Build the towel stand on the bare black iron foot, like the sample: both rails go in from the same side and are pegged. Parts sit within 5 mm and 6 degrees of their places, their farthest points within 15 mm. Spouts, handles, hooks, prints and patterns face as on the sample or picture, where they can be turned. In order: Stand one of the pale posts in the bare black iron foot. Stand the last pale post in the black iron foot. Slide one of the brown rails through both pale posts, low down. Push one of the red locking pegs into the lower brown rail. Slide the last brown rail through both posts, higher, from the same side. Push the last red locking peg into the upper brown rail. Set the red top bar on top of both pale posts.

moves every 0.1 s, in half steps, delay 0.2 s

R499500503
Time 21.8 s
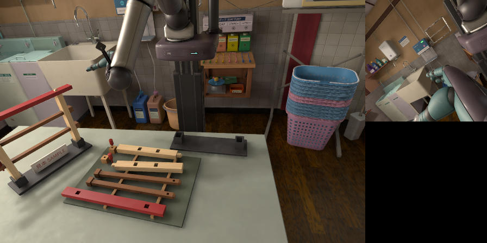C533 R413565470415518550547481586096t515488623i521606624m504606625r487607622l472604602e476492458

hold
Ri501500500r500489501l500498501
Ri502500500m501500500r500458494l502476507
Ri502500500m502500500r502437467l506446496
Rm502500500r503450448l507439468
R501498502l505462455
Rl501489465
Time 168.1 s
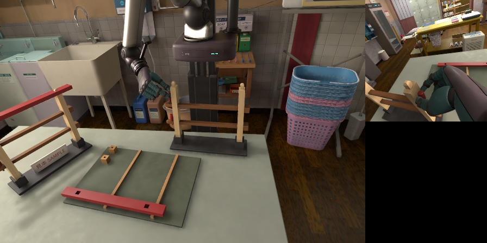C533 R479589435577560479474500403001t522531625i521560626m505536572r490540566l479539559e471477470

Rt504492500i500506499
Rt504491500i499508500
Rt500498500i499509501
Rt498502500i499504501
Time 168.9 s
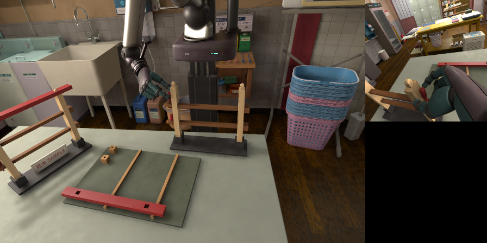C533 R480589435577560480474500403012t524526625i521569625m505536572r490540566l479539559e471477470

hold
hold
R500494500
R499490498
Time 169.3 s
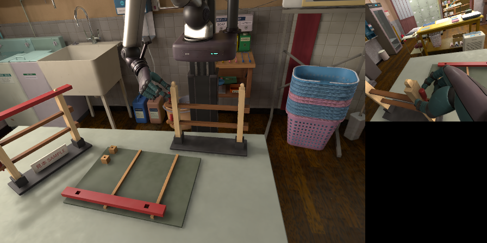C533 R480589435577560480474500403010t522526625i521566625m505536572r490540566l479539559e471477470

R500484496498500501500
R499482494
R501482493
R500486496
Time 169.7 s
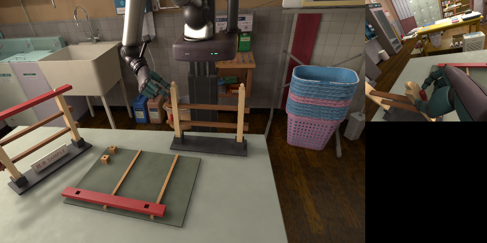C533 R479587434577560479474499403010t522526625i521566625m505536572r490540566l479539560e472476471

hold
hold
hold
R501498502
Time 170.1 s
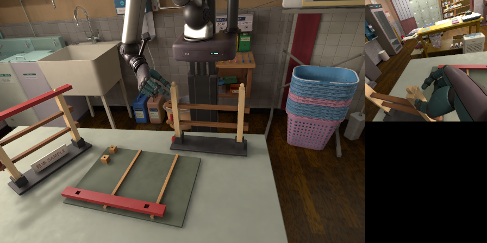C533 R479585434577560479474499403010t521526625i521566625m505536572r490540566l479539559e473474472

hold
hold
Rt500503500i500497500
Rt500516499i501491499
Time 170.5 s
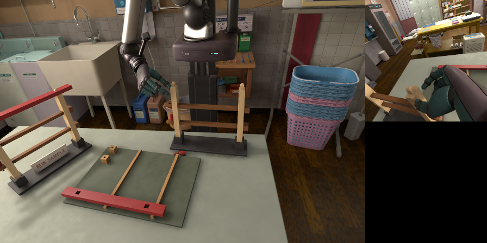C533 R479585433577560479474499403010t521526625i521566625m505536572r490540566l479539559e473474472

Ri500491499
Rt500518497i500490498
Rt500521495i499490498
Rt500526491i500489497
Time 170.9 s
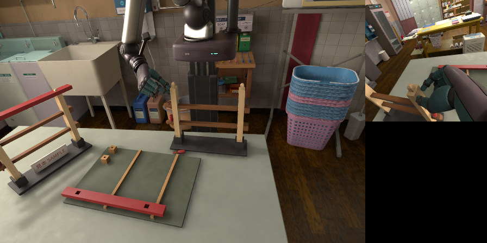C533 R479585434577560479474499403000t522535625i521562626m505536572r490540566l479539559e473474472

Rt500528488
Rt499524489i499486496
Rt500510494
Rt501496500
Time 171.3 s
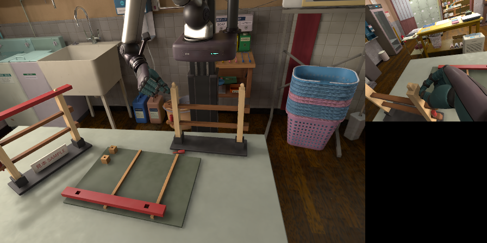C533 R479585433577560479474499403000t521552621i522561626m505536572r490540566l479539559e473474472

Rt501493502
Rt501494502
Rt501497501i500494498
hold
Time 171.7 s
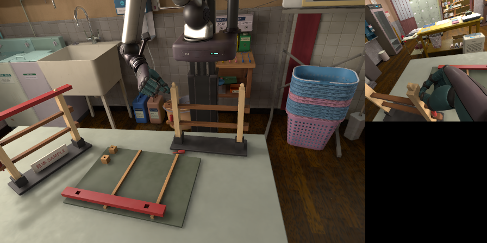C533 R479585433577560479474499403000t521545623i521556625m505536572r490540566l479539559e473474472

R502500504
R502504505
R503508507
R503510507
R503512507
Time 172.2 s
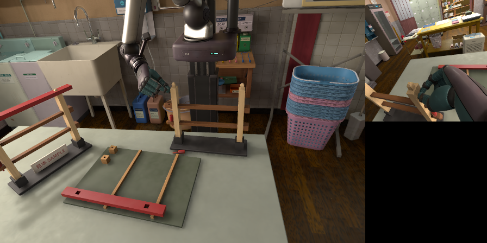C533 R480586434577560479474499403000t521542623i522554625m505536572r490540566l479539559e473475472

R502512505
R502510505
R502506504
hold
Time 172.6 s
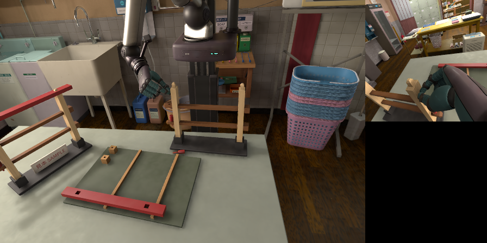C533 R480588435577560479474499403000t521542623i522554625m505536572r490540566l479539560e472476471

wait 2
R502504504
R502506504
R500512504
R500514504
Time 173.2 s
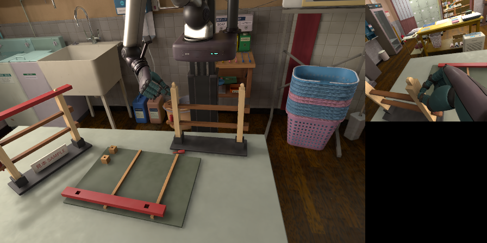C533 R480588435577560479474499403000t521542623i522554625m505536572r490540566l479539559e471477470

R500514504
R501512502
hold
hold
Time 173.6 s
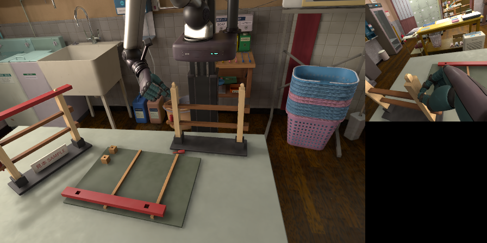C533 R480591435577560479474499403000t521542623i522554625m505536572r490540566l479539560e469479469

hold
hold
R501494502
R501490502
R497482503
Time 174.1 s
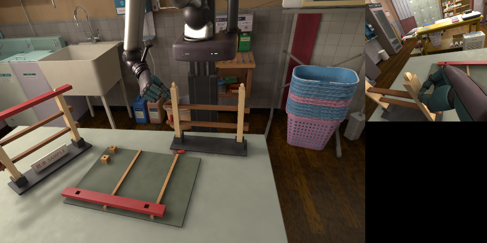C533 R480592435577560479474499403000t521542623i522554625m505536572r490540566l479539559e469480469

R490476507
R474474510
R460478513
R456484513
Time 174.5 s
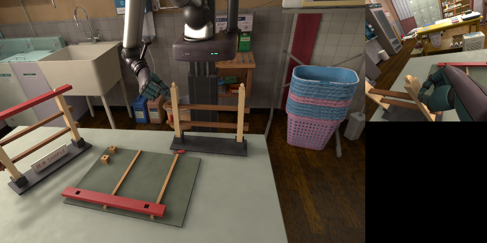C533 R478588436577560479474499403000t521542623i522554625m505536572r490540566l479539559e470477471

R462488513
R475492509
hold
hold
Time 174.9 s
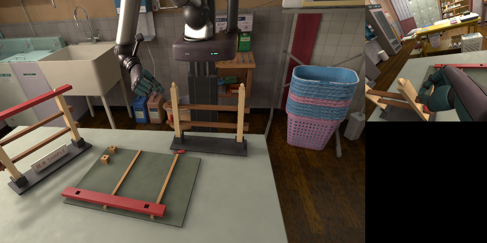C533 R472586437577560479474499403000t521542623i522554625m505536572r490540566l479539559e469477472

hold
R498502495501498502500
R491508484500496504500
R486524464501492506500
R486542449501490508500
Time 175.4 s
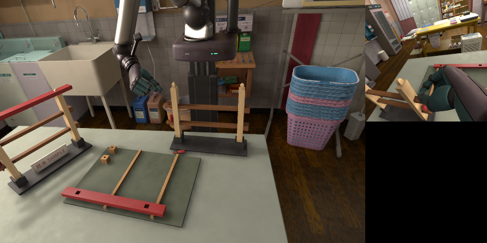C533 R471586438577561479475499403000t521542623i522554625m505536572r490540566l479539560e469477473

R492568433503488507500
R503590429504486509500
R518610433505484506500
R534618443504484505500
